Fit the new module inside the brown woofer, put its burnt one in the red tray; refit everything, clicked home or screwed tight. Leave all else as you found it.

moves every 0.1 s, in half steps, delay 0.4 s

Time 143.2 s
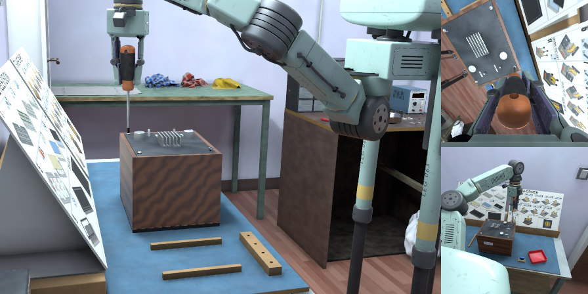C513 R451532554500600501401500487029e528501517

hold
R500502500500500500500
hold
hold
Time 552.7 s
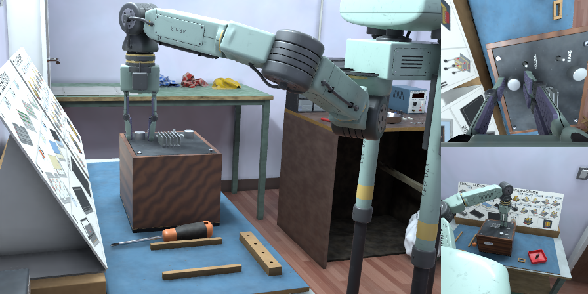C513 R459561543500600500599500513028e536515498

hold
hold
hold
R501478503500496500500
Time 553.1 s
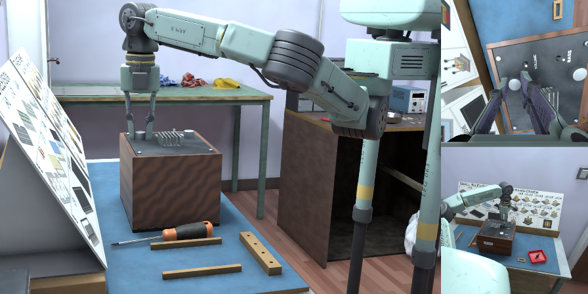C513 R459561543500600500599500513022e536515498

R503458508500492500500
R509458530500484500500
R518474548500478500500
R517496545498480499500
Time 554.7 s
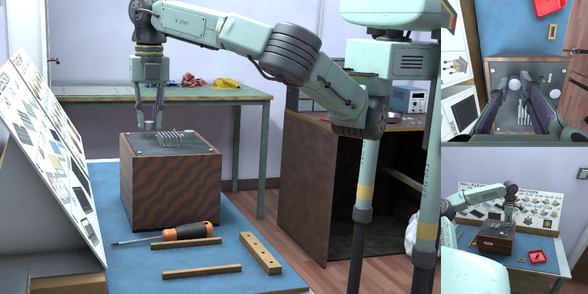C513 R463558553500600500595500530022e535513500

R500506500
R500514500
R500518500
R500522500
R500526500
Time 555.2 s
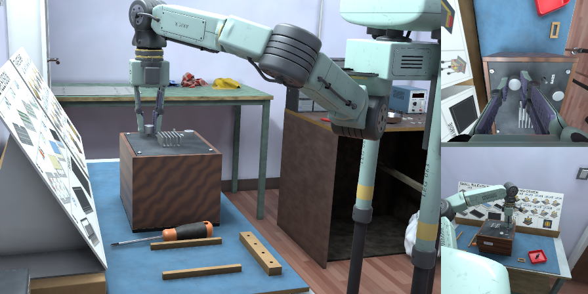C513 R463559553500600500595500530022e535513500

R500528500
hold
hold
R500518500
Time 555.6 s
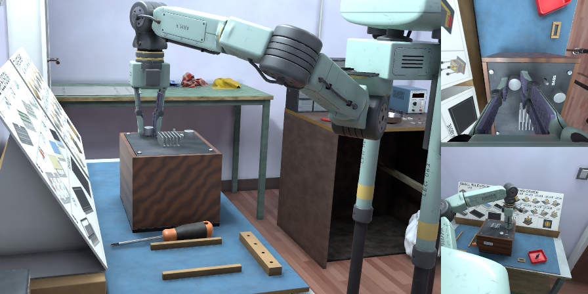C513 R463560553499600500595501530022e535514500

R500506500
R500502500
R500498500
hold
hold
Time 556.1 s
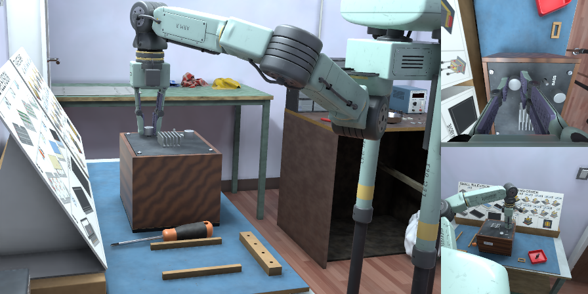C513 R463560553499600500595501530022e535514500

R500496500500500500518
hold
hold
R500502500499500497500
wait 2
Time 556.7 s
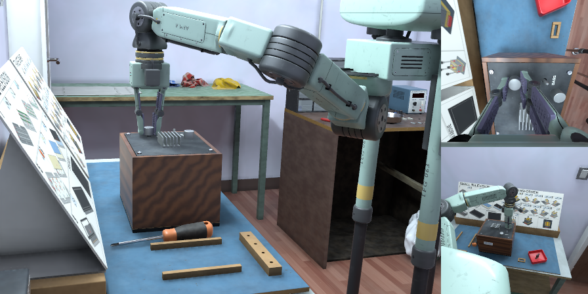C513 R463560553499600500595501530023e535514500

hold
hold
R500478500
R504458500
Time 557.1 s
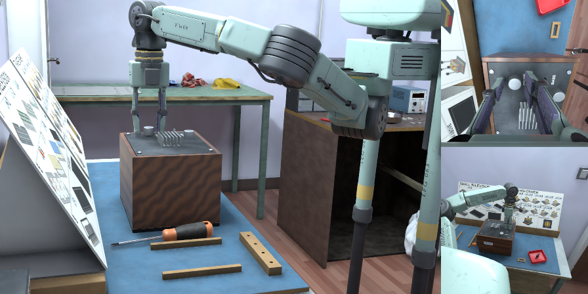C513 R463559553500600500595500530040e535513500

R522458500
R543474500
R572488499
R593496499
R587502498
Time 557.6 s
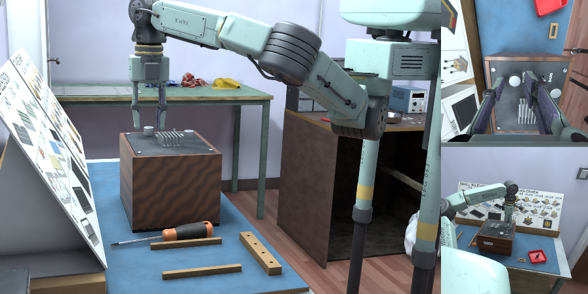C513 R463555553500600500595500530040e535512501

R564506499
R534506500
hold
hold
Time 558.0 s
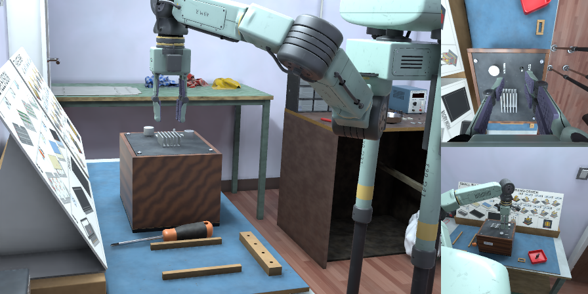C513 R477552552499600500595501530040e545509495

R500502500
R502504501
R502514501
R502524501
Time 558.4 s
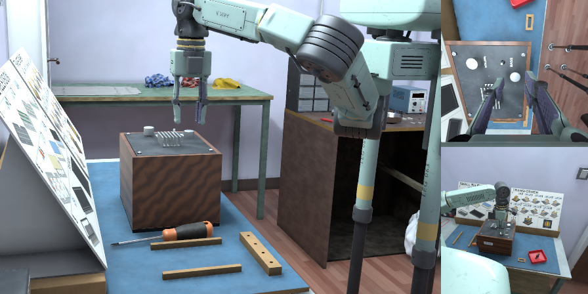C513 R486552552499600500595501530040e551509492

R500524500
R500518500
R500522500
R500526500
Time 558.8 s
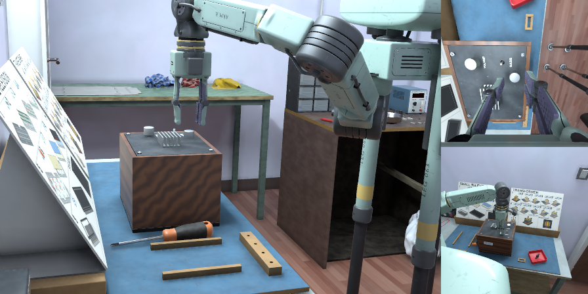C513 R486554552500600500595500530040e551510492

R500518500
hold
hold
hold
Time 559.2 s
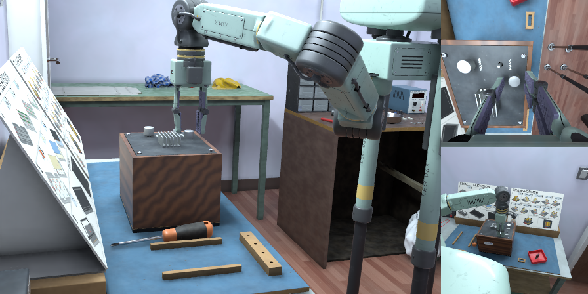C513 R486559552500600500595500530040e551512491

R500500500500500500460
hold
hold
hold
hold
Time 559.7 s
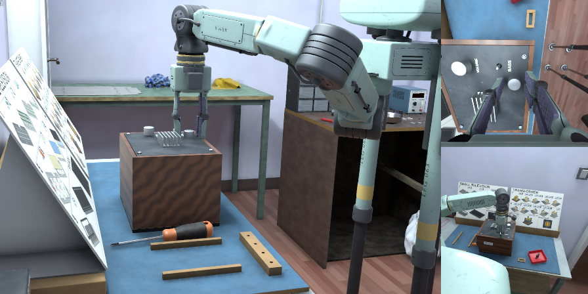C513 R486561552500600500595500530040e551513490

hold
hold
hold
hold
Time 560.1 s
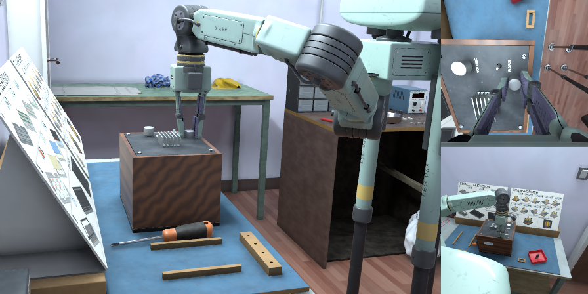C513 R486561552500600500595500530023e551512490

hold
hold
hold
R496480503
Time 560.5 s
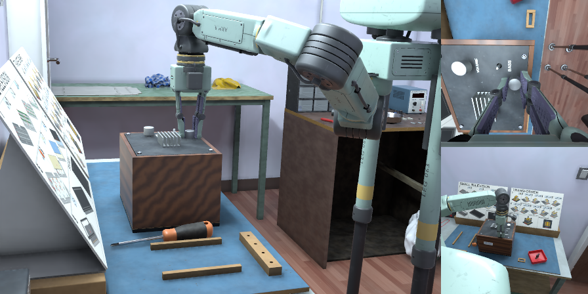C513 R486561552500600500595500530022e551512490

R491460504
R472458515e471488521
R453472525e442512524
R457498523e446522517
R472518515
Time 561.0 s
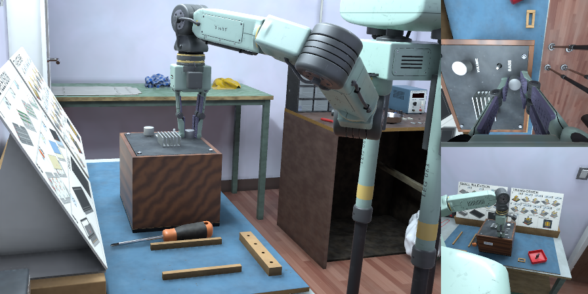C513 R486559552500600500595500530022e551512491

R488516505
hold
hold
hold
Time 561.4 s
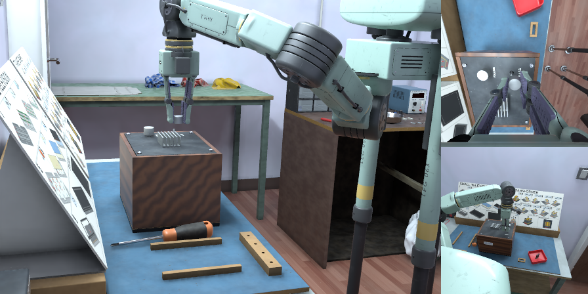C513 R478554557501600500595500530022e540513496

R503514499
R503524499
R500520500
R500508500
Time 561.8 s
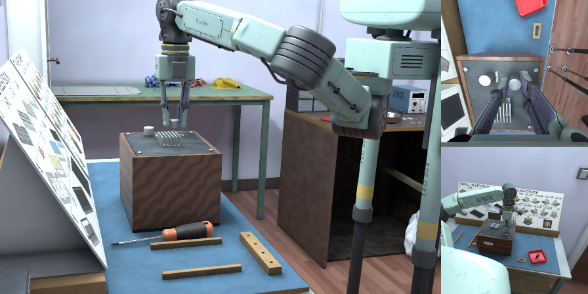C513 R477556557500600500595500530022e540514496

hold
hold
R500506500
R500512500
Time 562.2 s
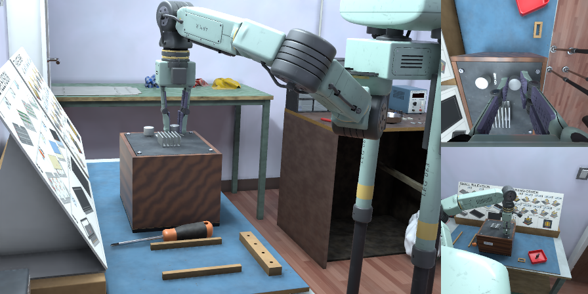C513 R477559557500600500595500530022e540515495

R500518500
R500524500
R500528500
R500530500
hold
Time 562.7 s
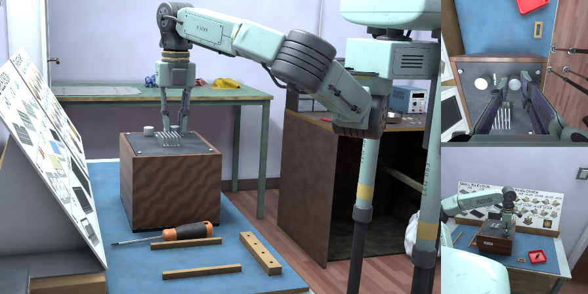C513 R477560557499600500595501530022e540515495

hold
R501518498
R501508498
R500502500
R500498500
hold
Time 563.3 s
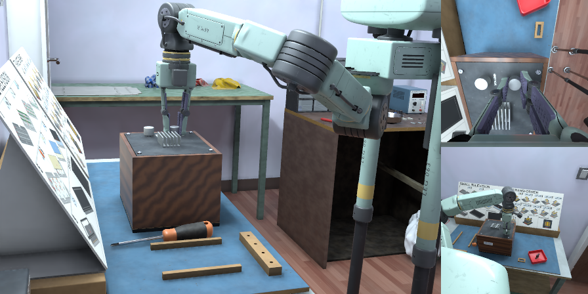C513 R477560557498600499595502530022e540516494

hold
R501498498501500498518
hold
R500498500
hold
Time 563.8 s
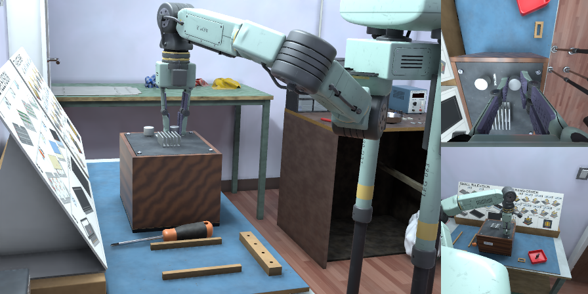C513 R477560557499600499595501530022e541516495

hold
hold
hold
hold
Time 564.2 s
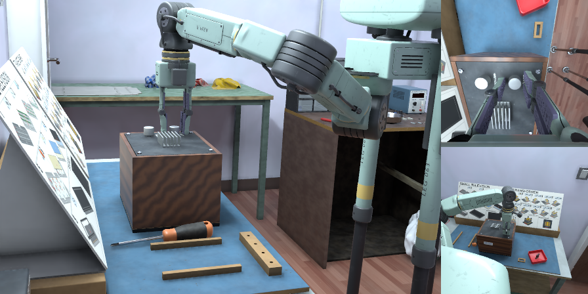C513 R477560557500600500595500530039e541516495

R500480500500500500540
R503460499500500500540
R515448501500500500540
R532448503500500500540
R563456505500500500538
R587472507
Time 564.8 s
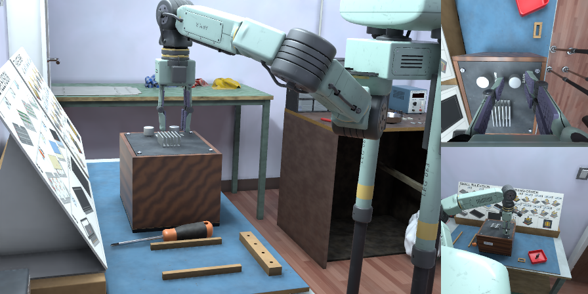C513 R477555557500600500595500530045e541514495

R598488506
R598496506
R582500506
R558502505
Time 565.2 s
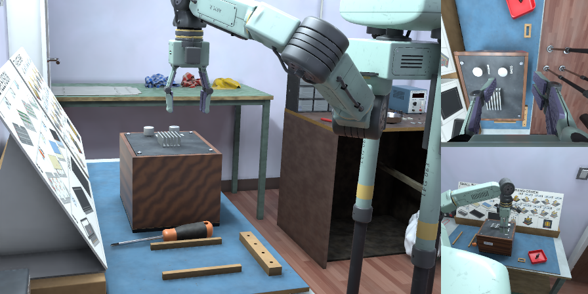C513 R490546558499600500595501530079e548509493

R532502503
hold
hold
hold
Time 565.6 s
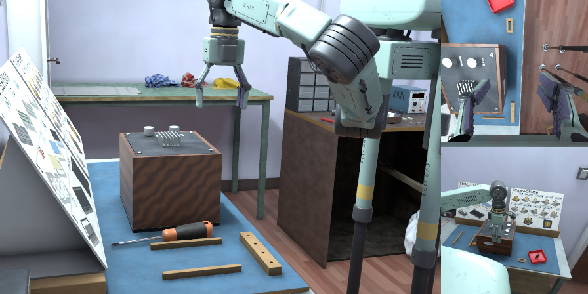C513 R507546559499600500595501530090e558509489

hold
hold
hold
hold
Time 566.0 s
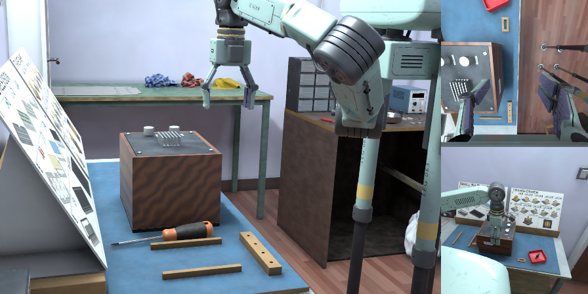C513 R508546559500600500595500530090e559509488

hold
hold
hold
hold
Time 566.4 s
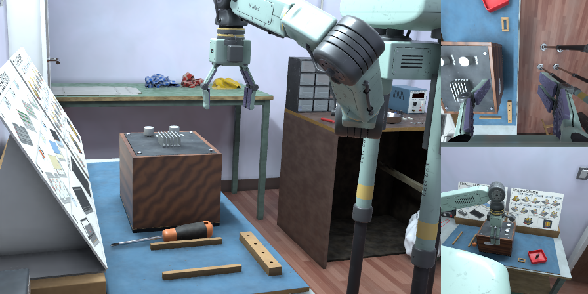C513 R508546559500600500595500530090e559510488

hold
hold
hold
hold
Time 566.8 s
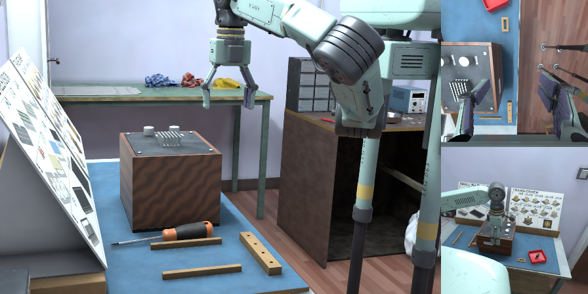C513 R508546559500600500595500530090e559510488

done
